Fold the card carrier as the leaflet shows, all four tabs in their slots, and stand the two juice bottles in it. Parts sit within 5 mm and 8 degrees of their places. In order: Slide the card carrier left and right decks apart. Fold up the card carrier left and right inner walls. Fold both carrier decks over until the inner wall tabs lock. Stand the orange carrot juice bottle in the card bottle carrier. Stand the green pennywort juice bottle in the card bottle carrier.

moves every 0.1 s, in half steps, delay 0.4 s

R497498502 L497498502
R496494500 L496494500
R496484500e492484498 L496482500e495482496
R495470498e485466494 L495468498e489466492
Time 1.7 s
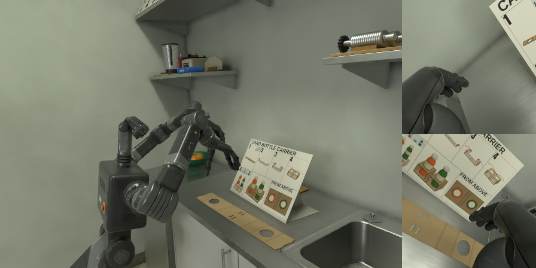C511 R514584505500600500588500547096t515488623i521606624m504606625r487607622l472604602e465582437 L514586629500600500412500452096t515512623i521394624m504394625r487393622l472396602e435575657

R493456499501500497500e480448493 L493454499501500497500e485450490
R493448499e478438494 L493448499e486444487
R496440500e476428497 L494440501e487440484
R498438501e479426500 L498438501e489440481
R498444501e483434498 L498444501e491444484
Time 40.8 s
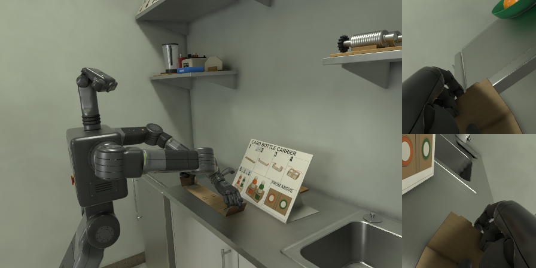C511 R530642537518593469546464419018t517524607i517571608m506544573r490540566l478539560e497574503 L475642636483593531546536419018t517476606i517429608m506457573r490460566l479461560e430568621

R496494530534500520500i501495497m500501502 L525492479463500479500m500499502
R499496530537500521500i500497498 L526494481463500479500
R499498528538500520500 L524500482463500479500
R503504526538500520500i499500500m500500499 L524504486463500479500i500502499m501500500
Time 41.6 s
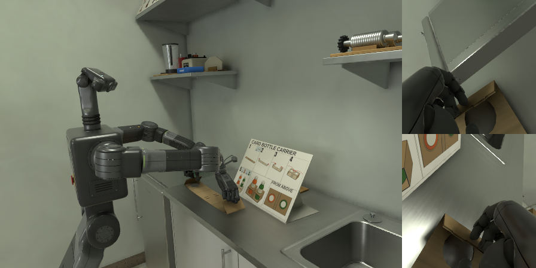C511 R527639550497600506549507413016t517524607i518566605m506544575r490540566l478539560e501570496 L484639626504600494549493413015t517475606i518434606m506456575r490460566l479461560e424564627

R511514491534500520500i499502502 L501514513466500480500
R518514474529500516500i499502501 L489514526472500483500i499497501
R521512463518500508500 L481512536483500489500i499497502
R521512459505500502500i499503501 L477510538496500497500i499497502
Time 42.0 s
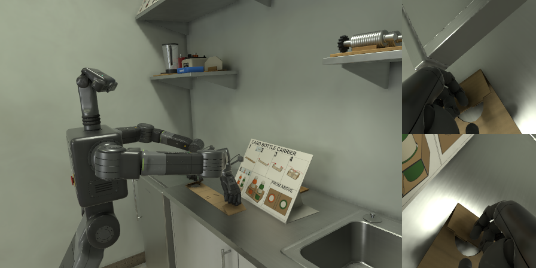C511 R528642555483594530546535418016t517524607i517567607m506544574r490540566l478539560e503572488 L489642624517594470546465418015t517475606i518434606m506457574r490460566l479461560e418567631

R519510460491500496500 L477510538510500506500i499497502
R517510465478500489500 L481510531520500512500
R515512469468500483500i499504501 L483512528530500518500i499497501e527488487
R510512481466500480500i500501500 L488510516536500519500i500499500
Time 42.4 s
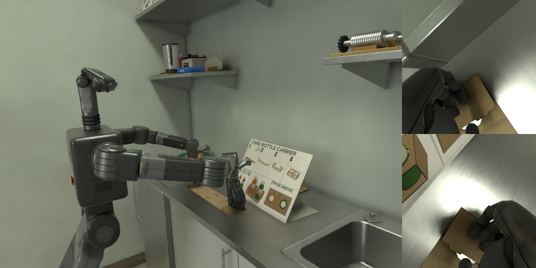C511 R530644552475586544543551425017t517524607i517567607m506544574r490540566l478539560e505576477 L488644628525586456542449425016t517475606i517433607m506457574r490460566l479461560e410570635

R502512492466500480500t500501500 L494512506536500519500
R497510502472500483500e488496557 L501510493528500514500t500501501
R491506512481500490500 L507506484517500511500i500501500
R487504518 L511502478507500505500
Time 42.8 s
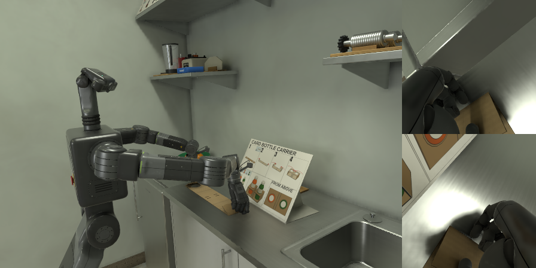C511 R534646545482593532546537419018t517524607i517570608m506544574r490540566l478539560e505575477 L484646635518593468545463419017t517475606i517430608m506457574r490460566l479461560e410569635

R486502519 L511502475
R488498516497500499500i500499500 L507496480503500501500
R491490509494500497500 L506488485506500503500
R491482509490500494500t500499500i500499500 L504480486510500506500
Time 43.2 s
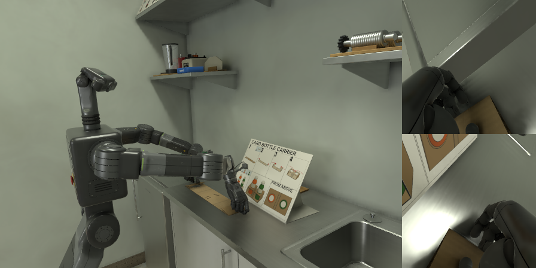C511 R535648545491598517548519415017t517525606i517570608m506544574r490540566l478539560e503574486 L484648635510598483548481414017t517475606i517430608m506457574r490460566l479461560e417568631

R491474509486500492500t501502499i501495498m500500499r500500499l501500499 L504474486514500508500
R490470510483500489500t500505499i501492497m500500497r500500497l501500497 L505470484517502509500i501505498
R489468513480500488500t501508498i502488496 L506468483522502511500
R486468517480498488500t501509497i502486494m500500497r500500497 L509468479519500510500i501507497
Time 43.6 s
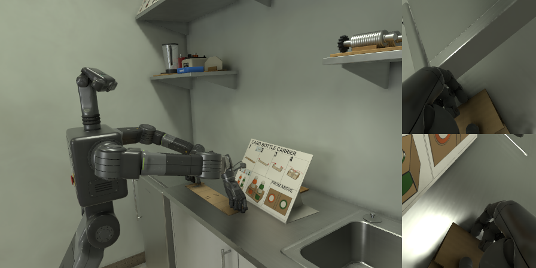C511 R533647547492599514548516414018t517526606i516573609m506544574r490540566l478539560e502574490 L485647633508599486548484414019t517476606i516427609m506457574r490460566l479461560e420568629

R487468521486498492500i502486495m500500497r500500497l501500497 L511468475514500508500i501508497
R484470525497498499500t500503499m500500497 L513470474501500502500i501510496
R488468520510500506500t499489503i499505503m500499504r500500502l500500502 L511468478490500494500i500502499
R489474513516500507500i498509504m500499504r500501504 L506474483486500492500i500498501
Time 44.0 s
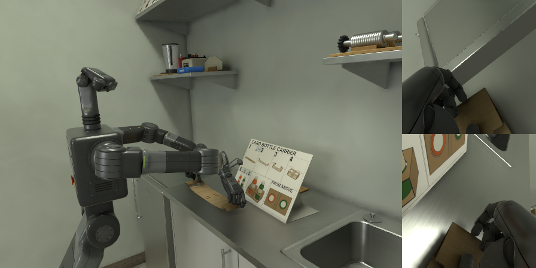C511 R533643548498600504549504413014t517530605i517573608m506544572r490540564l479539558e500572495 L485643632503600496549496413020t517476607i516426609m506457574r490460566l479461560e424566626

Ri498510504
R496494500t500497501i499506502m500501502r500500502l500500502 L501494493i499498502
hold
Ri500501500
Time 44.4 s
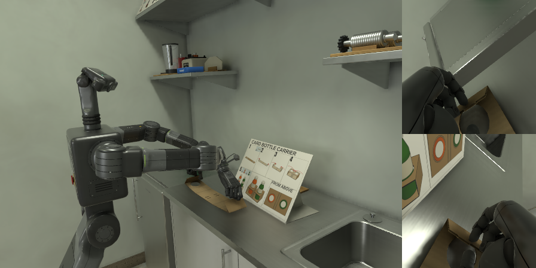C511 R531637552499600502550502413008t517530605i518564606m506543571r490540563l479539557e499570500 L488637628502600498549497413017t517476607i517433606m506457574r490460566l479461560e427564624

hold
Ri500498499
hold
R502494495507500505500i501497499 L497494502493500495500i500500499
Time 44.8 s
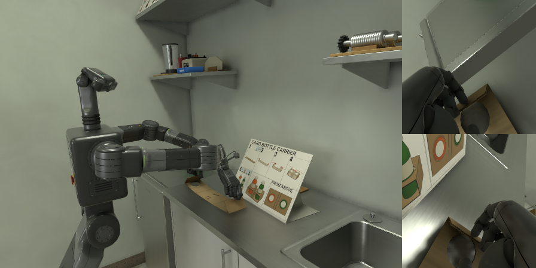C511 R530636553498600505550506413018t517525606i516573609m506544574r490540566l479539559e500569498 L488636627503600496549495413018t517476607i517430608m506457574r490460566l479461560e426563625

R509490491520500512500e516490459 L493490508480498488500
R514484483533500518500e527488433 L489482517467498482500
R515478478538500520500i500499500 L486478519462498477500i500501500
R515478473539500522500 L486478524461500478500
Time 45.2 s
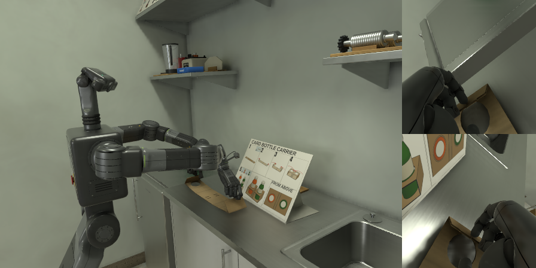C511 R530636553498600505550506413018t517524606i517572608m506544574r490540566l479539559e500569498 L488636627503600496549495413018t517476607i517430608m506457574r490460566l479461560e426563625

R518480470540498523500 L483480528461500478500
R520488466540498523500 L483486532461500478500
R524492464539500522500 L484492537460500477500
R525500463539500522500 L484500541460500477500
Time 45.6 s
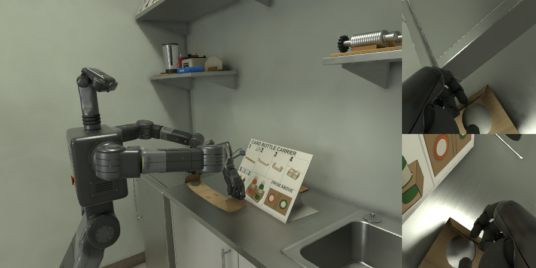C511 R532633551487596525548528417017t517525606i517570608m506544574r490540566l479539559e504567488 L487633630515596476548471417018t517476607i517430608m506457574r490460566l479461560e418562631

R529510461539500522500 L481512545460500477500
R525528463533500518500 L483526539469500481500
R518546471520500512500 L486544528480500488500
R509554483510500506500 L492552514
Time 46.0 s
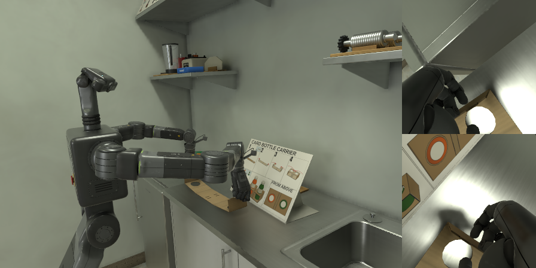C511 R536630546473583548542555428017t517525606i517569608m506544574r490540566l479539559e507570470 L485630635528583452541444428018t517476607i517431608m506457574r490460566l479461560e405564638

R503554494e496522505 L495554503
R497540499 L498542497t500499499
R496522500
hold
